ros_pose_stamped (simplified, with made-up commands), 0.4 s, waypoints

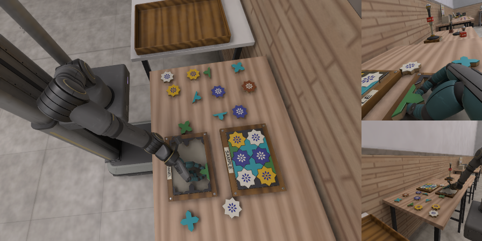R 475 -356 877, 84 -2 -54, 1 -100 4, 7, tips 15 26 104, 14 52 105, 6 38 52. Base. Camera 445 -450 1586, -4 41 -91, 99 -9 -8
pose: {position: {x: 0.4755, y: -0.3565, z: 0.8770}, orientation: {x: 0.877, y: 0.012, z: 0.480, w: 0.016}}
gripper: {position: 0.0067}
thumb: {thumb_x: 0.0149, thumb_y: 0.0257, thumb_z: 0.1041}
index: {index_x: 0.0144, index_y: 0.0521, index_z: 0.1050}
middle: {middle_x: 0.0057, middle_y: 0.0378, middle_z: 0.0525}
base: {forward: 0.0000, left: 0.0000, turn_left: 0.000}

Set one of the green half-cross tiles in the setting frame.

pose: {position: {x: 0.4755, y: -0.3565, z: 0.8730}, orientation: {x: 0.877, y: 0.012, z: 0.480, w: 0.016}}
gripper: {position: 0.0063}
thumb: {thumb_x: 0.0149, thumb_y: 0.0247, thumb_z: 0.1041}
index: {index_x: 0.0143, index_y: 0.0522, index_z: 0.1050}
middle: {middle_x: 0.0058, middle_y: 0.0378, middle_z: 0.0524}
